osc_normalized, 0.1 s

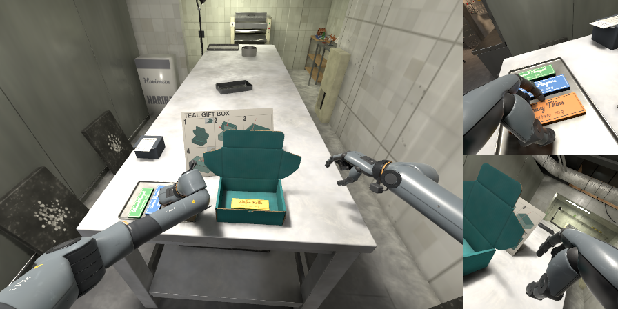R 674 -331 195, 35 28 -90, 84 33 43, 34, tips 17 12 124, 27 81 125, 6 44 75, -13 40 67. L 674 259 28, 38 0 -92, 13 -99 5, 35, tips 17 -11 124, 27 -81 125, 6 -44 74, -13 -40 66. Base. Head 3 38. Camera 136 3 682, 79 4 -62, 5 -100 0

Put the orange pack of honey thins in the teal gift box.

[0.000, 0.000, 0.000, 0.000, 0.000, 0.000, 0.27, 0.000, 0.000, 0.000, 0.000, 0.000, 0.000, 0.000, 0.000, 0.000, 0.000, 0.000, 0.000, -0.001, 0.009, -0.013, 0.000, 0.000, 0.000, 0.31, 0.000, 0.000, 0.000, -0.001, 0.009, 0.000, 0.000, 0.000, 0.000, 0.000, 0.000, 0.000, 0.000, 0.000, 0.000, 0.000, 0.000]
